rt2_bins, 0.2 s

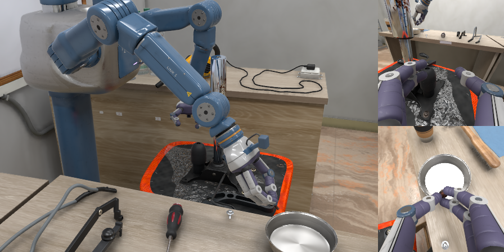R 754 -469 858, 64 -16 -75, -26 -97 -1, 0, tips 0 -7 145, 12 12 146, -12 4 146. L 398 -24 796, 31 -94 -14, -95 -31 0, 50, tips 0 34 145, 12 -33 147, -12 -33 147. Camera 831 -1193 1364, -31 85 -42, 94 34 -2

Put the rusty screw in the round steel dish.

0 151 116 120 115 118 133 255 128 128 128 128 128 128 128 128 128 128 128 128 128 128 128 154 128 128 128 128 128 128 128 128 128
